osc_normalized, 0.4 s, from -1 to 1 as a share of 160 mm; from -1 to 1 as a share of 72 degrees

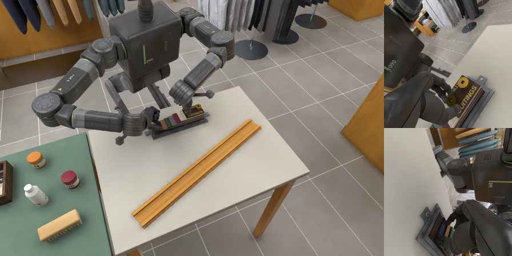R 367 -185 33, 17 60 -78, -96 27 0, 12, tips 14 28 124, 15 68 126, 6 43 73, -10 41 65, -21 40 59. L 402 -57 70, -1 0 -100, 80 -60 -1, 18, tips 25 -29 124, 24 -66 126, 5 -57 124, -10 -41 58, -22 -41 52. Base. Camera 1026 -527 872, -50 40 -76, 63 78 0

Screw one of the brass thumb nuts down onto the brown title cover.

[0.000, 0.000, 0.000, 0.000, 0.000, 0.000, 0.74, 0.000, 0.000, 0.000, 0.000, 0.000, 0.000, 0.000, 0.000, 0.000, 0.000, 0.000, 0.000, 0.000, 0.000, 0.000, 0.000, 0.000, 0.000, 0.000, 0.000, 0.000, 0.17, -0.045, 0.063, 0.001, -0.003, -0.057, -0.007, 0.004, -0.099, 0.007, 0.001, 0.001, 0.014, -0.004, 0.001, 0.015, 0.000, 0.000, 0.000]
